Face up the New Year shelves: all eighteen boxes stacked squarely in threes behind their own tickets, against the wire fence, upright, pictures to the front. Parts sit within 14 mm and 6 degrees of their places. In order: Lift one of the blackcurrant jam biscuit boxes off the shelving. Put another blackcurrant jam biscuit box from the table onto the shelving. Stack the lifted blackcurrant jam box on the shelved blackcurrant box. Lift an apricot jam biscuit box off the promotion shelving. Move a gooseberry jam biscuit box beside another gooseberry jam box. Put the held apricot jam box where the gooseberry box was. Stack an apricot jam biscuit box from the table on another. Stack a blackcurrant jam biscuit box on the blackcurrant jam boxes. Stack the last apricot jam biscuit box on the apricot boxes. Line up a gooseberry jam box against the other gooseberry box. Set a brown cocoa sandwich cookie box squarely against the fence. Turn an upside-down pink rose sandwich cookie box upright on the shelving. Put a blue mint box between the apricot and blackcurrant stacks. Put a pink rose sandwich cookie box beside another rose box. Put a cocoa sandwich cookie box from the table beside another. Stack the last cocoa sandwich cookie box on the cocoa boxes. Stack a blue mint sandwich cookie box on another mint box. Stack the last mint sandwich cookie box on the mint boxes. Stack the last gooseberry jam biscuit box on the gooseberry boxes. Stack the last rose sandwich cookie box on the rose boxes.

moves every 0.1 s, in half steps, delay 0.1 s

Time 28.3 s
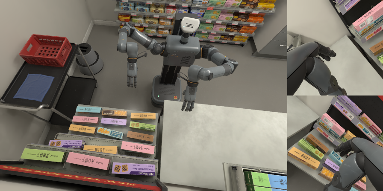C564 R488715390500600500491500400096t517487622i529606624m506607625r482607621e473694496 L572714346500600501510499600096t517513622i529394623m506393625r482393621e653694404

hold
R500498500 L500498500
R500490500e500490500 L500490500e500490500
R500480500e500480500 L500480500e500480500
R502472501e500472500 L502472501e500472500
R502464501e500464500 L502466501e500466500
R500458500e500460500 L500458500e500460500
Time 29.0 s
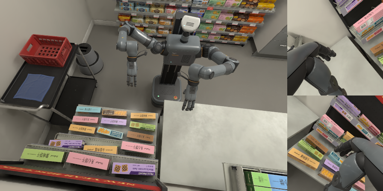C564 R488711390500600500491500400096t517487622i529606624m506607625r482607621e473690496 L572710346500600501510499600096t517513622i529394623m506393625r482393621e653690404

R500450500e497460497 L500450500e497454501
R500448500e497460497 L500448500e497454501
R500452500e499458497 L499452502e497456501
R500458500e500460500 L499456502e500458500
R502462501e499460502 L500462500e502460501
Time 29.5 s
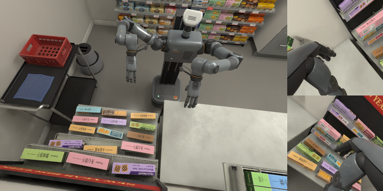C564 R488698390500600500491500400096t517487622i529606624m506607625r482607621e472679495 L572697346500600501510499600096t517513622i529394623m506393625r482393621e652678404

R502460501e501458503 L500460500e502460501
R500458500e500458500 L502458501e500458500
R500460500e500458500 L502458501e500458500
R500458500e500458500 L500458500e500458500
R500458500e500458500 L500460500e500460500
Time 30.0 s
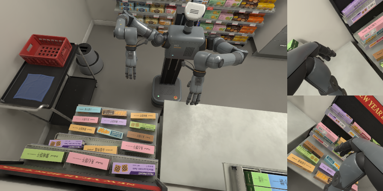C564 R488687390500600500491500400096t517487622i529606624m506607625r482607621e472668495 L572686346500600501510499600096t517513622i529394623m506393625r482393621e652667404

R500460500e500460500 L500462500e500460500
R500460500e500460500 L500458500e500460500
R500460500e500460500 L500458500e500460500
R500460500e499460502 L500462500e500460500
R502460501e500460500 L500460500e500460500
